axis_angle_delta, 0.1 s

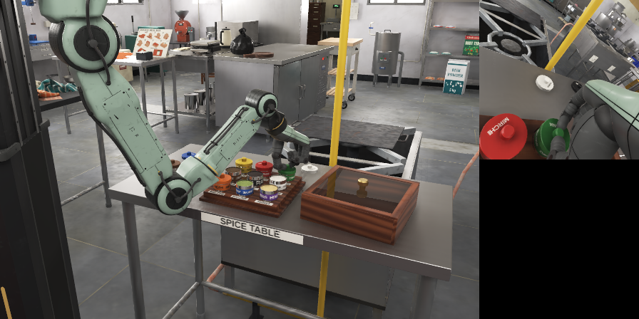R 567 291 63, 0 0 -100, 87 49 0, 4, tips 22 38 129, 25 69 130, 8 52 85, -13 48 76. Base. Camera 331 -898 558, 7 93 -36, 100 -7 0

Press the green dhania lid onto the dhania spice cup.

position: -0.1 0.0 -1.2; rotation: -0.49 0.87 -0.05 0.1; gripper: 0.1; thumb: 0.0 0.1 0.0; index: 0.0 -0.1 0.0; middle: 0.0 0.0 0.1; ring: 0.0 0.0 0.0
base: 0.0 0.0 0.0
